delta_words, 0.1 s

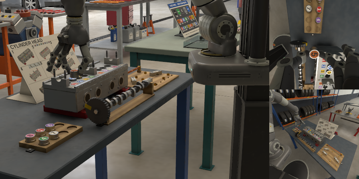R -235 388 1577, -5 100 2, -89 -6 46, 27, tips 0 -26 175, 30 97 175, 0 25 177, -30 103 173. Base. Camera 614, 0 29 96, 100 1 0

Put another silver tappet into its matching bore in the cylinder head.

R right 7 up 21 away 56 tipaway 0 close 15t500534484i500497501m500450471r500505497 B500500500
